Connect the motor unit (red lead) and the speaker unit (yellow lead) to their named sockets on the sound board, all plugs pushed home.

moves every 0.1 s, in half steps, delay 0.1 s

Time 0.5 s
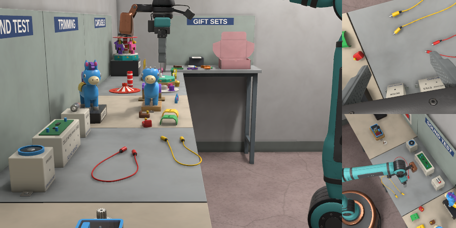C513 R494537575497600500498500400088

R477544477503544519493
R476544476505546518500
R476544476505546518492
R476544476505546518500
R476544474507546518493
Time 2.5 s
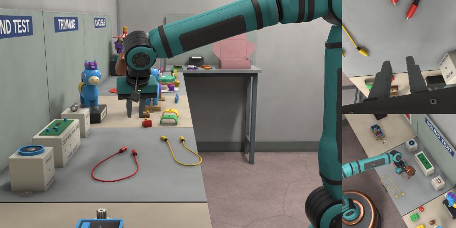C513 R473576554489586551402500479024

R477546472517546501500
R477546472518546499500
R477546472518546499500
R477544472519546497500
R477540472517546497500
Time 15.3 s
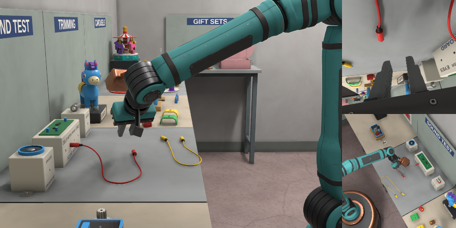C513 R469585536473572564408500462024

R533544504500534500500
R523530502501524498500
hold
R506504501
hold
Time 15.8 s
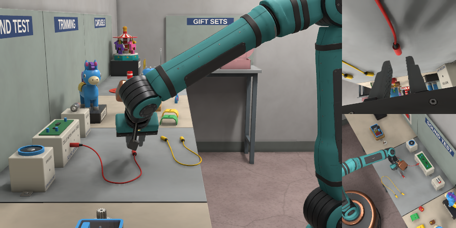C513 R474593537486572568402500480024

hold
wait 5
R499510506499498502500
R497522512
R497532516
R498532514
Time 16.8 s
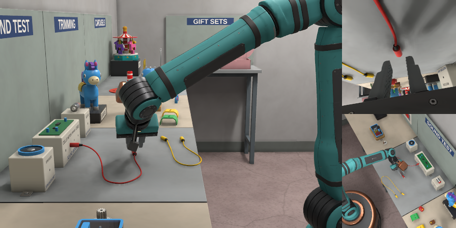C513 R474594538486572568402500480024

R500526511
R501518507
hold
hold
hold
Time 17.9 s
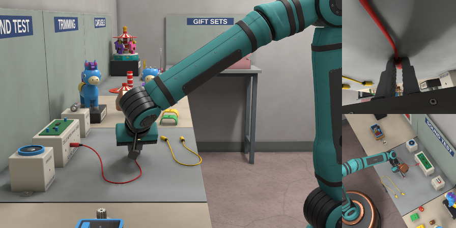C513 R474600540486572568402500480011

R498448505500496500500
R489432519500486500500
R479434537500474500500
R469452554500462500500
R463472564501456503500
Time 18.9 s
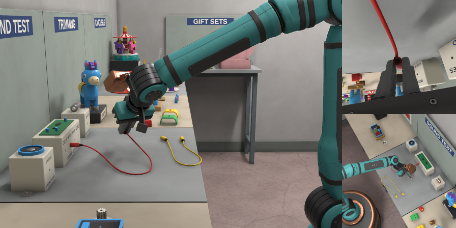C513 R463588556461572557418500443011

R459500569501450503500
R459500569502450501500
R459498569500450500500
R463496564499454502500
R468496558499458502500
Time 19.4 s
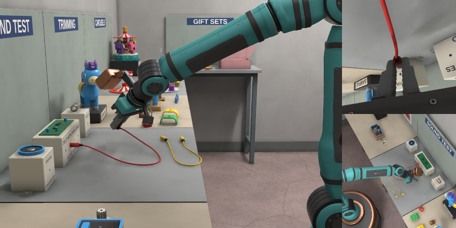C513 R455588571443573539443500418011

R472496553501462503500
R474496550501464503500
R472500549501466503500
R472502549502466501500
R467506551502464501500
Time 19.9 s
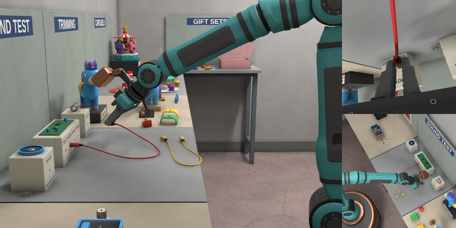C513 R448588582434572521468499405011

R462512551500462500500
R457512549499462502500
R455512543499466502500
R465506530501476503500
R477502516501486503500
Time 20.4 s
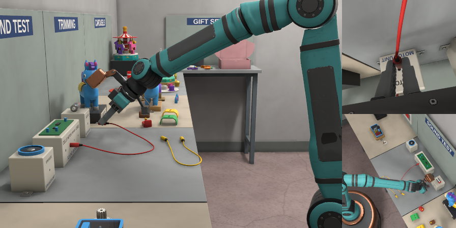C513 R440591593431572504494499400011

R489498504
hold
hold
hold
hold
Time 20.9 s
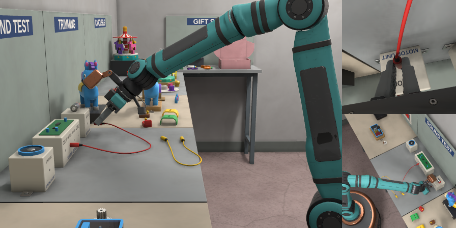C513 R436592595430572500500500400011

hold
hold
R503496497
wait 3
R492498499501500498500
R484498497500500496500
R479498497
R479496497
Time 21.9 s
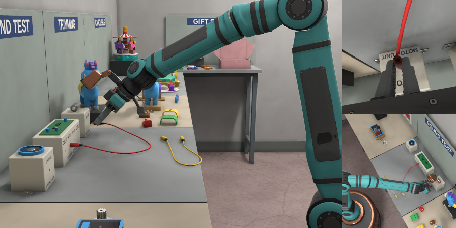C513 R435592595431572500500500400011

R483496499
R484496497
R484496497502498501500
R481496498
R478498499
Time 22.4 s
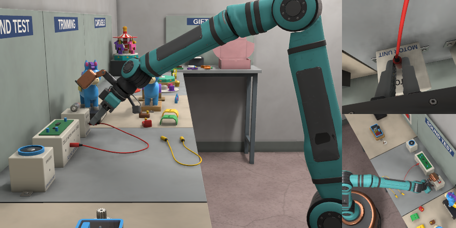C513 R432591595432574499500499400011

R476498500
R478498499
hold
hold
R492498499
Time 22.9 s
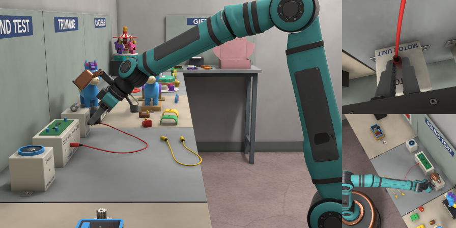C513 R431592595433575499501500400011

R501498498
R505498498
R505496498
R505496498499500502500
hold
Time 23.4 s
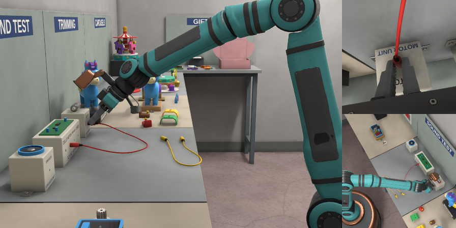C513 R431592595432573500500500400011

hold
R505496498500500500513
hold
hold
hold
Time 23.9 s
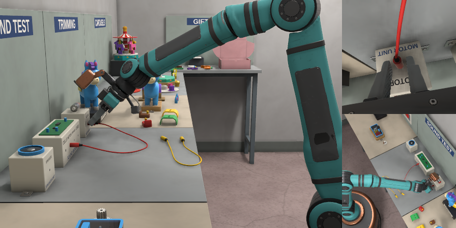C513 R431591595432573500500500400024

R501494498
R510478498
R521460496500502500500
R550448491500512500500
R575450483500524500500
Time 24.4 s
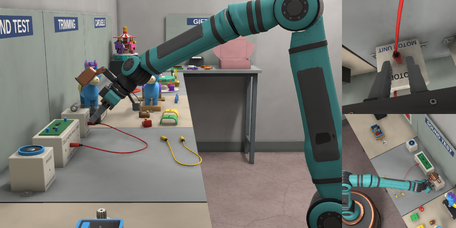C513 R433588595432573500500500400024

R595464472500536500500
R602478466502544501500
R600490466502546501500
R595496468500546500500
R593498467500546500500
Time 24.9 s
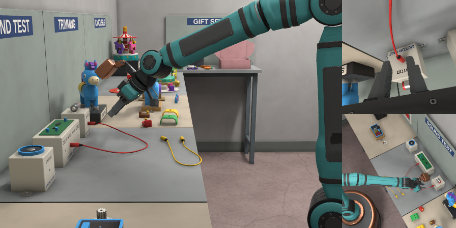C513 R452583589434573518473500404024

R593498467500546500500
R596498466500548500500
R600496468500550500500
R602502466500552500500
R603512465502552501500
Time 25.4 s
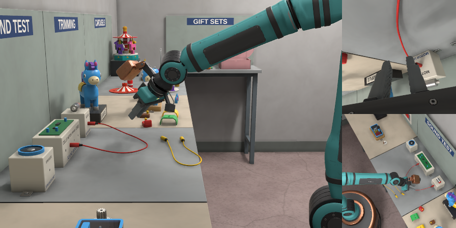C513 R472583582444573539442499418024

R603528465502552501500
R602544466501550498500
R589548472501544498500
R569542478501534498500
R546526485500524500500
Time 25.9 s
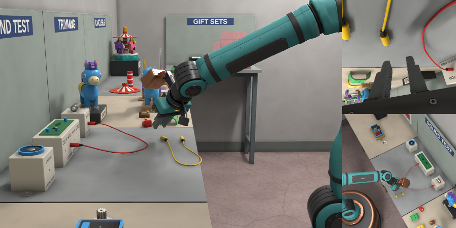C513 R492590575460573556418500443024

R526512492
hold
hold
hold
hold
hold
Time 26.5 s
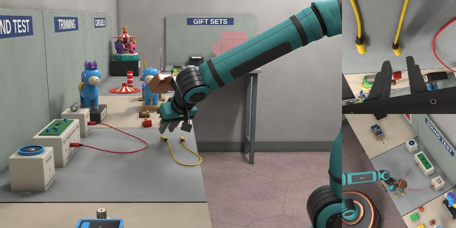C513 R496593574465573559414500449024

hold
R502500501
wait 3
R498510504
R496522509
R494532513
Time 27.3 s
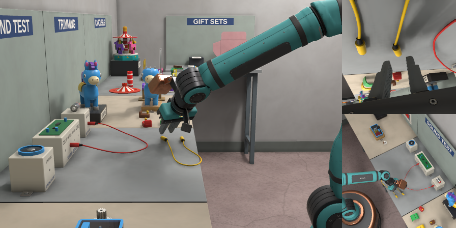C513 R496594574465573559414500449024

R496532514
R496526509
R498518505
hold
hold
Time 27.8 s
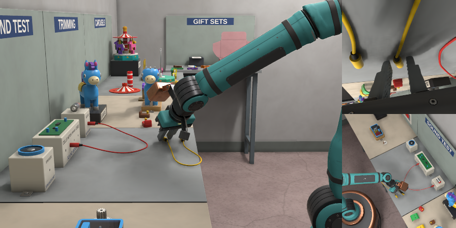C513 R495600576465573559414500449024

hold
R502498501500500500476
hold
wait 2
R501494498
R501472498
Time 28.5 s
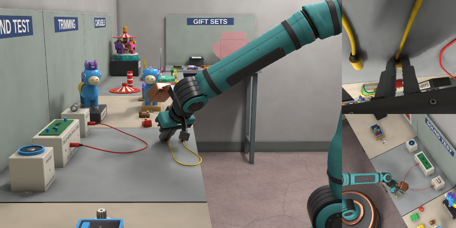C513 R495600576465573559414500449012

R495448496500496500500
R478432486500486500500
R457434474500476500500
R436452463500464500500
R424472455500456500500
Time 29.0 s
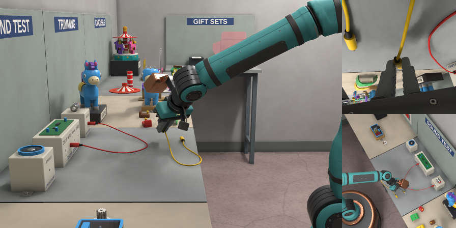C513 R492591574462573557417500444012

R417488450501452503500
R415496449499452502500
R416498448499452502500
R415496449499452502500
R416498448499450502500
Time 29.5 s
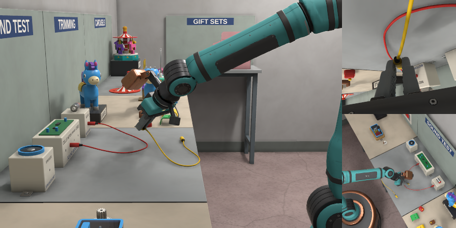C513 R475588565446573542439501421012

R415498449499450502500
R416500448499450502500
R415502449499452502500
R412508448499452502500
R411514450499452502500
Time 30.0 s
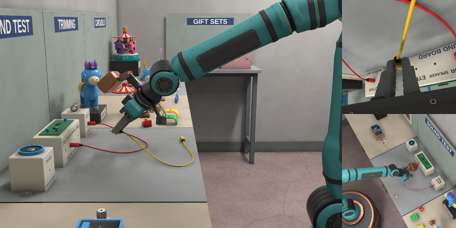C513 R457588554435573521471501404012

R413518455499458502500
R424514464499466502500
R445508476499478502500
R468502488
R487500494
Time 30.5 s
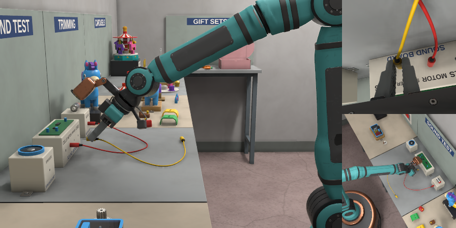C513 R440591545432573502498501400012

hold
R500498500500498500500
hold
hold
hold
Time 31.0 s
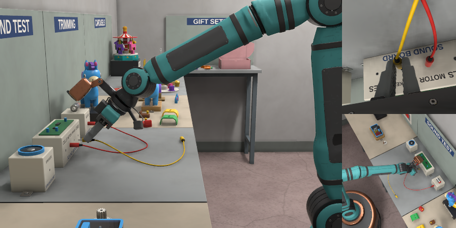C513 R438592545431573500500500400012

hold
R496496498498500499500
R490496498
R484498497499502497500
R483498499
R483498499
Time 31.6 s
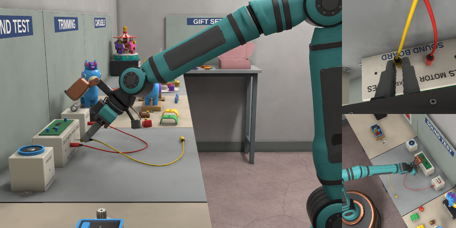C513 R436592545432573500500500400012

R480498500
R480496500
R478496499
R476498500
R474498499
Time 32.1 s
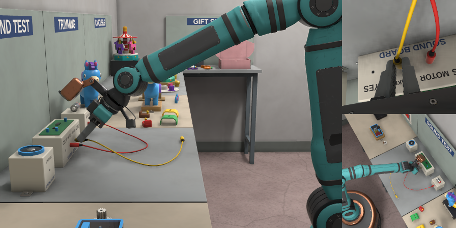C513 R433592545433575500500500400012

R474498499
hold
hold
R494498499
R503498499
R506498501
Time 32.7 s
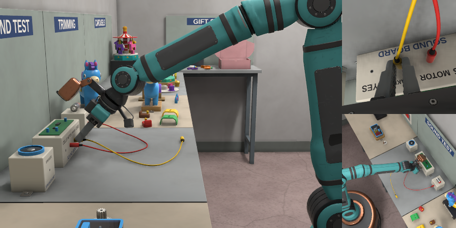C513 R431592545434575500500500400012

R506498501500500504500
hold
hold
hold
R504496500500500500512
hold
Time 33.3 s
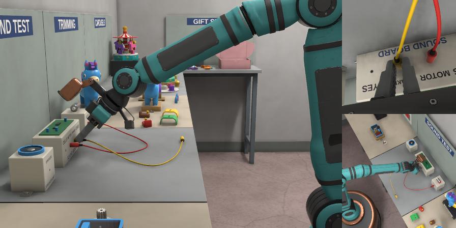C513 R431592545432573500500500400012

hold
hold
R504496500
R512478499
R522460501500502500500
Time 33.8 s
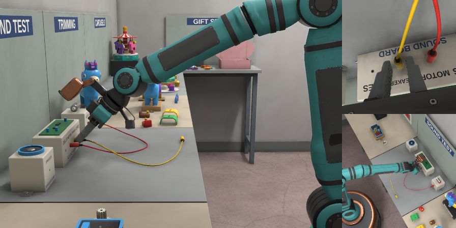C513 R432592545432573500500500400024

R543448506500512500500
R564450513500522500500
R579464520500534500500
R583480526500540500500
R581492529500546500500
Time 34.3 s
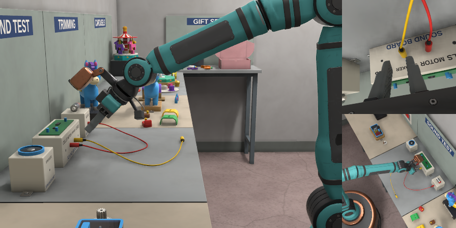C513 R441583547432573507490499401024

R580496531500548500500
R580496531503548499500
R580496531502548501500
R581498529501548498500
R581498529500548500500
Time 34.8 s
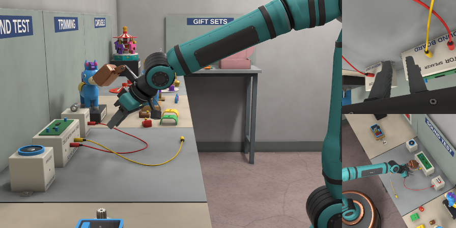C513 R458583553438574528458500409024

R581498529500548500500
R580496531500550500500
R580498531501550498500
R581498529501548498500
R581498529501548498500
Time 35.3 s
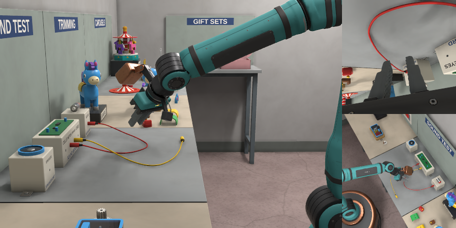C513 R474583559452574547429499429024

R582498527500548500500
R584498528501548498500
R584500528501548498500
R584510528499550497500
R581524529498550499500
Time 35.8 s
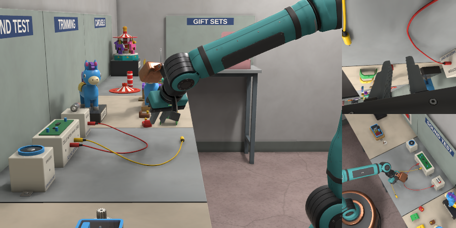C513 R491582565470573561410499457024

R580540527498548499500
R576550525501544498500
R564546519501536498500
R546536514501528498500
R527520508
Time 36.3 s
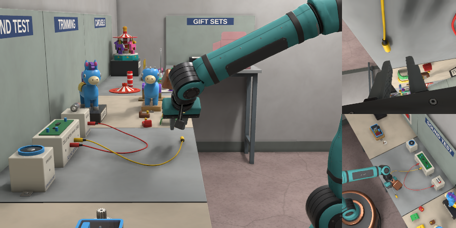C513 R507590571491574567401499488024

hold
hold
hold
hold
R502510505498500499500
R502522510
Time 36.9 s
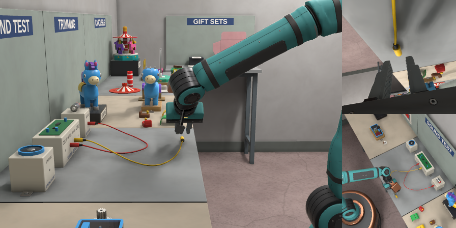C513 R510593572497574568400500495024

R502532514
R500532515
R501524512
R501516507
R503508503
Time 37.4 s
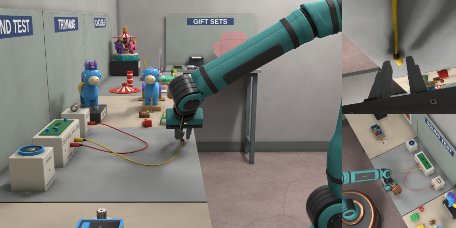C513 R510599574497574567400500495024

hold
hold
R500498500500500500476
hold
hold
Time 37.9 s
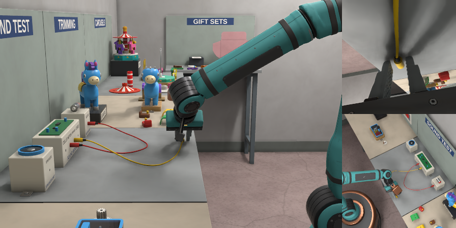C513 R510600575497574567400500495013

hold
R503494499
R501474498
R497450492500496500500
R480434471500486500500
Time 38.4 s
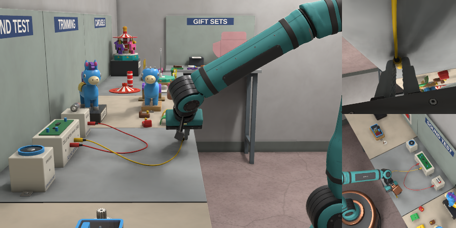C513 R510598575497574567400500495012

R463432446500474500500
R443450422500464500500
R430472406500456500500
R424490399499452502500
R422496395499450502500
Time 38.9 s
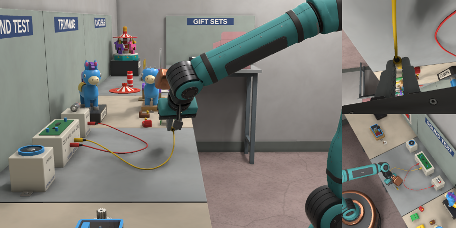C513 R500588561483574565403501474012

R422498394499448502500
R421498393499448502500
R422500394499448502500
R422500394497448501500
R422500394497448501500
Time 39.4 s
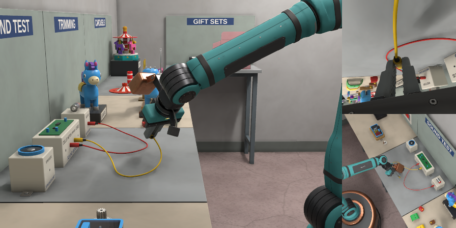C513 R483588539461574555419501441012

R423500392497448501500
R423498392499448502500
R423498392499448502500
R421498391499448502500
R421498393497450501500
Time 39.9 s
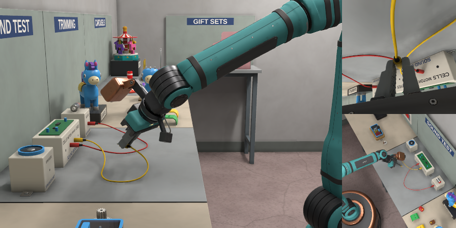C513 R467588517444574537446501416012

R423502392497450501500
R422504394497448501500
R421510393499448502500
R417514396499450502500
R420518408499456502500
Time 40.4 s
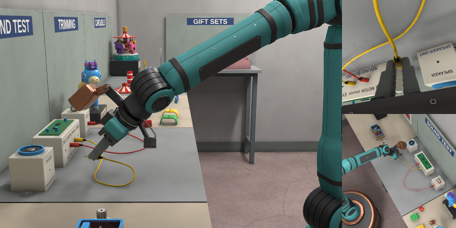C513 R450589495434574514479501402012

R428514425497464501500
R449508453497476501500
R469504475
R485500494
hold
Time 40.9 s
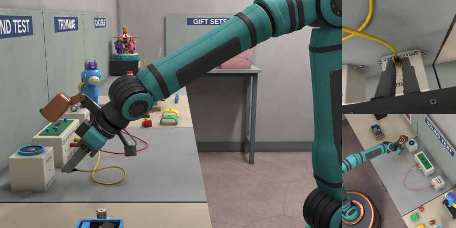C513 R439592482433574501499500400012

hold
hold
hold
R494498499501500498500
R487498501
R482498501
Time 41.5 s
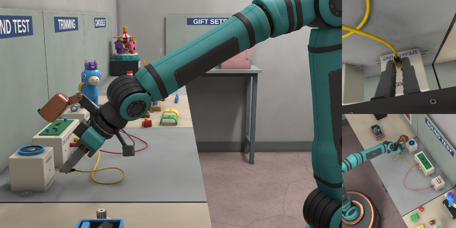C513 R437591482433574500500500400012

R482496501
R482496501500498500500
R482496501
R480498500
R480498500
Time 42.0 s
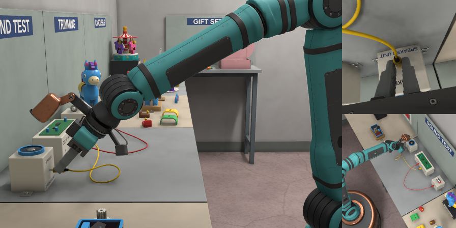C513 R433591482434575500500500400012

R478498501
R476498500
R478498501
R482498501
hold
